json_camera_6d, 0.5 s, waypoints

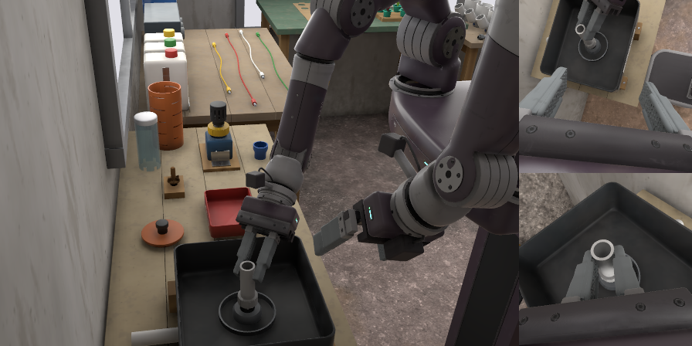R -17 165 906, -33 88 -34, -92 -22 33, 24. L 129 99 738, -41 43 80, 91 13 40, 94. Base. Camera 729, 2 -86 -51
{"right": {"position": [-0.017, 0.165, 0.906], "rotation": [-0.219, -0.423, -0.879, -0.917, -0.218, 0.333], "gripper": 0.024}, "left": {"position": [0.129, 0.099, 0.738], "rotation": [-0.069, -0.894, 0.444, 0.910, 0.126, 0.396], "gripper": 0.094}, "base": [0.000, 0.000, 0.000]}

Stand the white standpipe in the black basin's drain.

{"right": {"position": [-0.017, 0.172, 0.910], "rotation": [-0.219, -0.423, -0.879, -0.917, -0.218, 0.334], "gripper": 0.016}, "left": {"position": [0.129, 0.099, 0.738], "rotation": [-0.069, -0.893, 0.444, 0.909, 0.127, 0.396], "gripper": 0.094}, "base": [0.000, 0.000, 0.000]}
